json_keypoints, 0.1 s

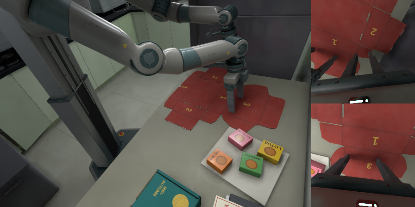R 729 -92 26, 12 -7 -99, 52 85 0, 100. L 741 104 79, 14 -9 -99, 4 100 -8, 40. Base. Camera 524 -706 585, -19 74 -65, 98 10 -18
{"right": {"points": [714.9, -82.6, 144.8, 698.1, -142.7, 26.0, 760.7, -40.4, 25.9]}, "left": {"points": [724.7, 114.3, 197.2, 742.3, 133.3, 76.2, 739.7, 73.7, 81.3]}, "base": [0.0, 0.0, 0.000]}

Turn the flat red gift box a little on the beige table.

{"right": {"points": [712.9, -81.9, 129.3, 696.0, -142.1, 10.6, 758.6, -39.7, 10.4]}, "left": {"points": [724.3, 114.8, 197.4, 741.9, 133.8, 76.4, 739.3, 74.2, 81.5]}, "base": [0.0, 0.1, 0.000]}
